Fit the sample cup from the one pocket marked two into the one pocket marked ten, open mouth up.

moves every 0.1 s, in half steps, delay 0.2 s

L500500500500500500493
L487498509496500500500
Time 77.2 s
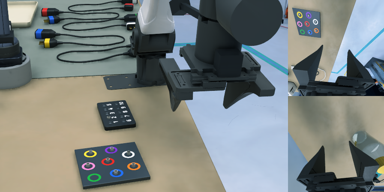C526 R374576372500600502598499520075 L518577403499600501598501521075

L465496520489502501487
L439494540483504502500
L415490554474508502488
L405488555467510501500
L405496557465508498487
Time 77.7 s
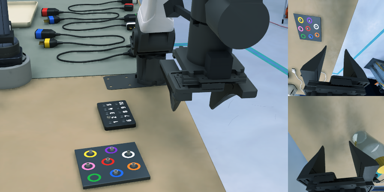C526 R374576372500600502598499520075 L513578409499600500599501517044

L410510552465506498500
L411522550467504497488
L411530550468504498500
L413536549466504499495
L420548545464502500500
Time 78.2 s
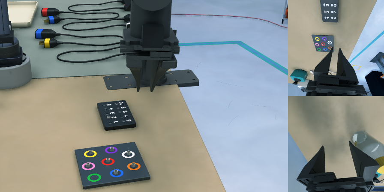C526 R374576372500600502598499520075 L495580423498599484600503508019

L427562542464502500500
L444568526467500501500
L462566508471498501500
L478548488
L487526475479494502500
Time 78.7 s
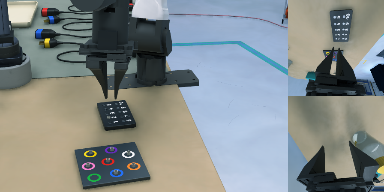C526 R374576372500600502598499520075 L482591436497596472600503500014

hold
L494500479486496503500
L495498487
L496498493495500503500
L498500496498500501500
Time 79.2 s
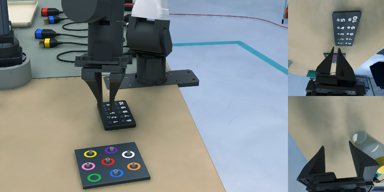C526 R374576372500600502598499520075 L480594433497594465600504502014

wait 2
L502512513499500498500
L504522525502498495500
L506532530505498493500
L508534529507498492500
L508524516506496495500
hold
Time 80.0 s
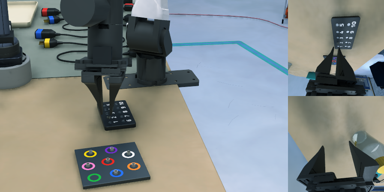C526 R374576372500600502598499520075 L481598436498594467600502501014

hold
hold
L499504498500500500500
L498502496
L498500496
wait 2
L499504498503498501500
L498508501504496500500
L500512504506494499500
L498512505506496499500
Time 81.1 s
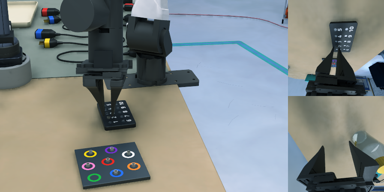C526 R374576372500600502598499520075 L481599437499595469600502502014

L500510504506496499500
hold
hold
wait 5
L499504503502498499497
hold
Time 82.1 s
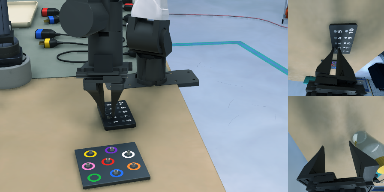C526 R374576372500600502598499520075 L481600438500596471600501504014

L501504502502498499497
hold
L501504502504498498497
hold
hold
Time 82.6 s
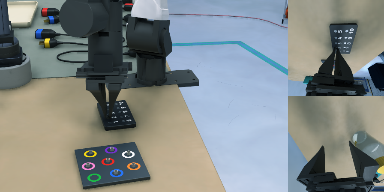C526 R374576372500600502598499520075 L481600438500596471600501504005

L501504502504498498508
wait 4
L501492502498498501500
L502482504495500503500
L503478514493500504500
L504478529494498505500
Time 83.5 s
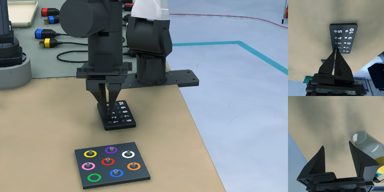C526 R374576372500600502598499520075 L481599437500595470600501504005

L507488555501500506500
L511502580509500504500
L514512589516500501500
L513516583518500500500
L512516568517498498500
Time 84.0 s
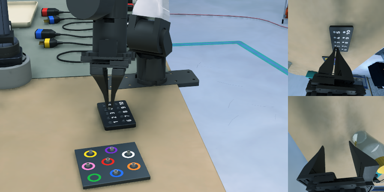C526 R374576372500600502598499520075 L482596443496594466600505503005

L512518550516498496500
L507514537
hold
hold
L503506514
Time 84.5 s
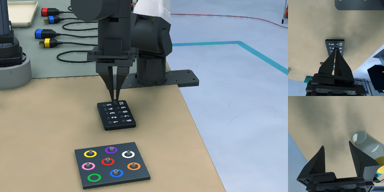C526 R374576372500600502598499520075 L483597451498596472600504504005

L503504505
L504500498502500499500
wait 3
L504502498501496497500
L504506500503492496500
hold
L506504499503492496500
hold
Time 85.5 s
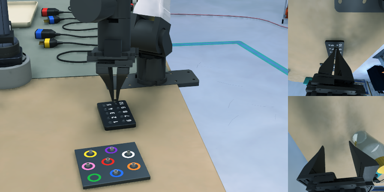C526 R374576372500600502598499520075 L484598451499596474600502506005

hold
L502500499499498498500
L500498500500498500500
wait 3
L504498498499496498500
L505498497499494498500
hold
L504498496496494497500
hold
hold
L504498498500498500500
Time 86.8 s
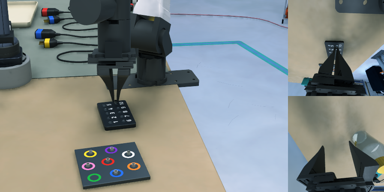C526 R374576372500600502598499520075 L484598451500596474600502507005

L502498499
L500498500
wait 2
L500498500500498500500
L500500500503494501500
L500502500504494500500
L501504502506494499500
L502506504507496496500
L502506504507496496500
L498504501
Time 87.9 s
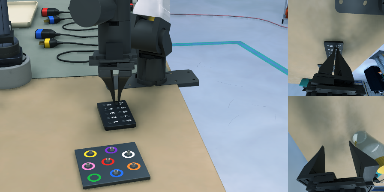C526 R374576372500600502598499520075 L484599451501597475600501509005

L497502499502498499500
hold
L498502496
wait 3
L498496496496498502500
L499490494495500503500
L499490494493500504500
hold
L498494496496500502500
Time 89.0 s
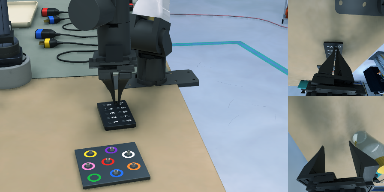C526 R374576372500600502598499520075 L484599451502597476600501510005

L500498500
hold
hold
hold
L498500501501502502500
L498498501501504502500
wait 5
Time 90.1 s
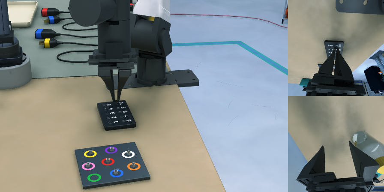C526 R374576372500600502598499520075 L484598451501597475600501509005

L499498498500500500500
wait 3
L500502500501498502500
L500504500503496501500
L501506502
L499508503506496499500
L500510504508496498500
L501512506507496496500
L499508503
hold
L499506498
hold
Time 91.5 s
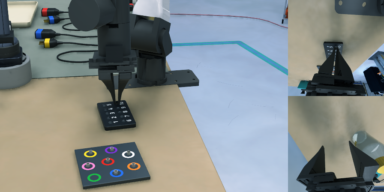C526 R374576372500600502598499520075 L484599451502597477600500509005

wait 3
L498498496496498502500
L499494494495500503500
L499492494493500504500
hold
L498496496496500502500
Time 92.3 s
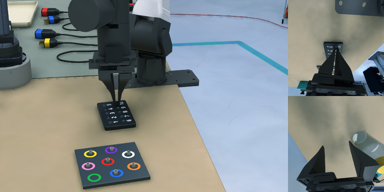C526 R374576372500600502598499520075 L484599451502597477600500510005

hold
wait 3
L501500497498492501500
L504498494497484499500
L502498490495476498500
L503496487493472499500
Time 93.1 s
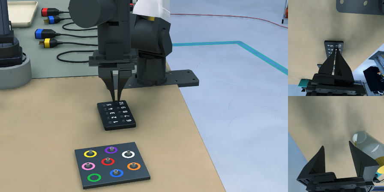C526 R374576372500600502598499520075 L484599451502597476599501512005

L503496487493476499500
L504496489495482498500
hold
hold
L500496496498496501500
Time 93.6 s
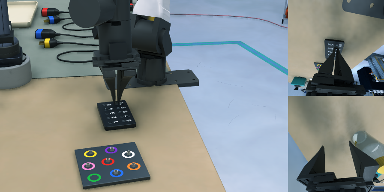C526 R374576372500600502598499520075 L484599450505596474598501521005

L498496496498498501500
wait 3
L498498501501506502500
L497498504501514502500
L496498506504522503500
L495498507504526503500
L495498507504522503500
hold
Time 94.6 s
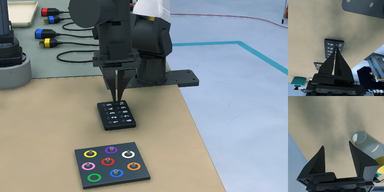C526 R374576372500600502598499520075 L484599450504597475598501518005

hold
hold
L500498500
L502498499500502500500
hold
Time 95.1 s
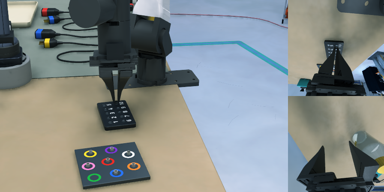C526 R374576372500600502598499520075 L484599451502597476599501511005

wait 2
L501498497498492501500
L501498493496486500500
L504498489495478498500
L505498488493472499500
L505498488
hold
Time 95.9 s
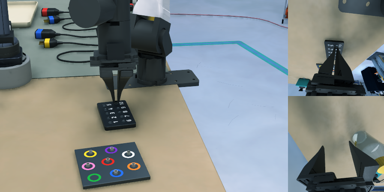C526 R374576372500600502598499520075 L484599450503597475599501516005

hold
hold
L500498496
L498498496498498501500
hold
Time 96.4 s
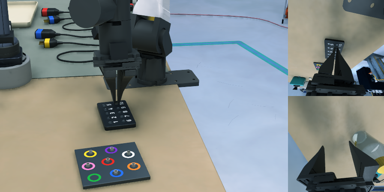C526 R374576372500600502598499520075 L484599450505596474597501522005

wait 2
L501498497490498498500
L502500499479498495500
L503498496470498495500
L505502497466498495500
L508500494466494495500
L505500488464494496500
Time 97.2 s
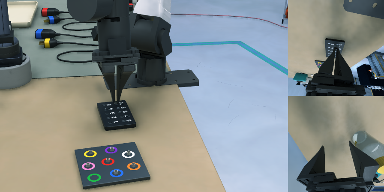C526 R374576372500600502598499520075 L484598450505593463598503520005

L503498487463494498500
L502498486464492500500
L503498485471492501500
hold
hold
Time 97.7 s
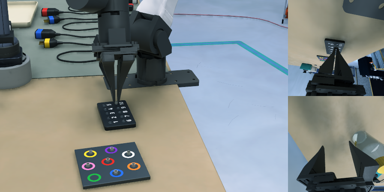C526 R374576372500600502598499520075 L483597450505585448598506519005

hold
L502502495497498499500
L501502497
L500502500
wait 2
L501500502511500499500
L500498504521502498500
L501496506529502499500
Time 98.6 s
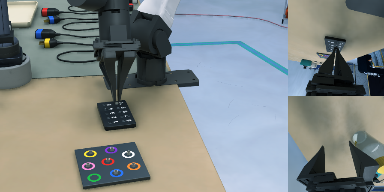C526 R374576372500600502598499520075 L484597449506584446598506521005

L495492507532506502500
L493492508533506503500
L493496513536508504500
L491496513537506506500
L489494510536506509500
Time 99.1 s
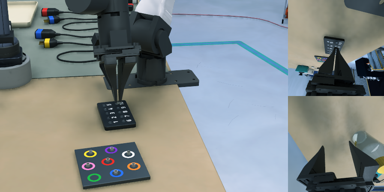C526 R374576372500600502598499520075 L485597449508591459597502523005

L488494508535506511500
L488494508534506514500
L489492505535504516500
L488492504533504517500
L490490503525504514500
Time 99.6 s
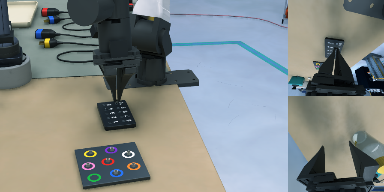C526 R374576372500600502598499520075 L484598450505597478597501523005

hold
hold
hold
L496496502
L499498498500500500500
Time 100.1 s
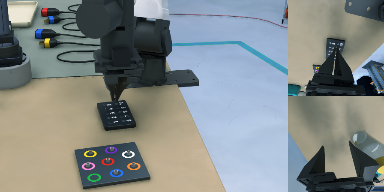C526 R374576372500600502598499520075 L483597450499599490597503523005

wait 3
L504502498501494497500
L505506497504490494500
L508510498504484491500
L510514502505480488500
hold
hold
